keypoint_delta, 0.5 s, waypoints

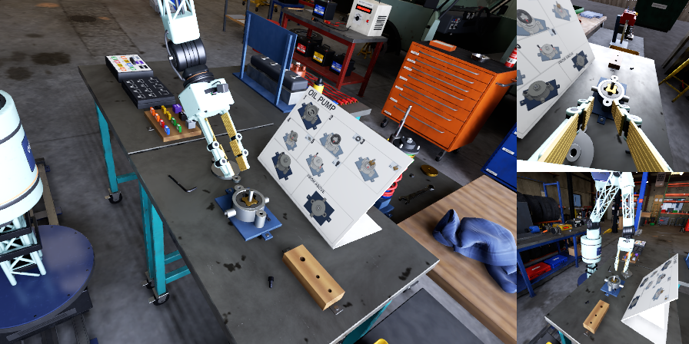R 15 534 716, 50 69 -52, -70 -3 -71, 47. Base. Camera 631, 10 61 79, 99 -16 0

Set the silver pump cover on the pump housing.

R429521584517506574540509527 B500500500
